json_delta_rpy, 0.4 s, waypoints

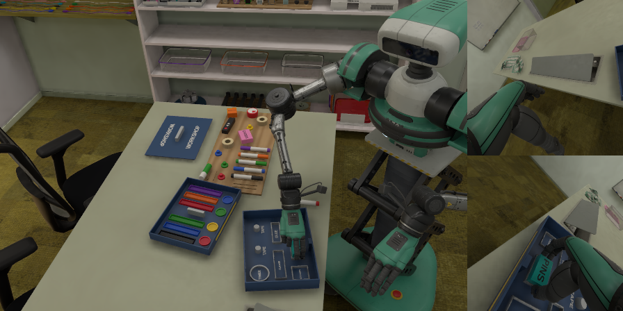R 522 -21 31, -1 0 -100, 60 80 0, 58, tips 16 11 125, 24 84 126, 6 84 126, -10 42 56, -22 42 51. L 552 294 246, 1 0 -100, -100 0 -1, 96, tips 15 12 123, 21 -106 124, 4 -106 125, -13 -107 122, -28 -104 102. Base. Camera 1216 642 1196, -45 -63 -63, -78 62 -6

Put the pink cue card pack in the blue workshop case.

{"right": {"position": {"x": 0.0, "y": 0.0, "z": 0.1}, "grip": 0.65, "thumb": {"thumb_x": 0.0, "thumb_y": -3.0, "thumb_z": 0.0}, "index": {"index_x": 0.0, "index_y": 1.3, "index_z": 0.0}, "middle": {"middle_x": 0.0, "middle_y": 1.8, "middle_z": 0.0}, "ring": {"ring_x": 0.1, "ring_y": -1.3, "ring_z": 5.6}, "little": {"little_x": 0.4, "little_y": -2.0, "little_z": 5.5}}, "left": {"position": {"x": -0.1, "y": -0.2, "z": 0.1}}, "base": {"forward": 0.1, "left": 0.0, "turn_left": 0.0}}
